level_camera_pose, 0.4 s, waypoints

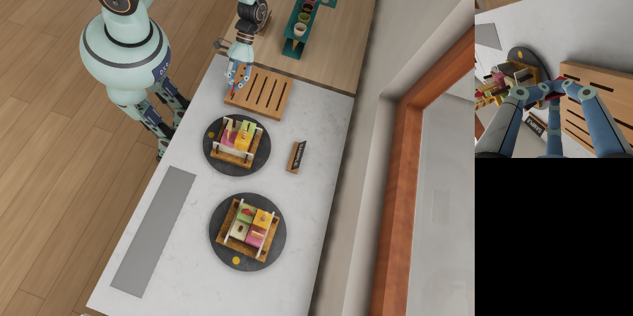R 42 832 659, -20 79 -58, 70 53 48, 2, tips 0 -7 146, 7 3 146, -10 7 148. Base. Camera 1734, 6 91 41, 100 -7 0
R511708415480579442570553548002t500500500i500500500m500500500 B500500500

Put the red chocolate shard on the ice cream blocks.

R517692393472581449565555552000t500508496i490497494m514489491
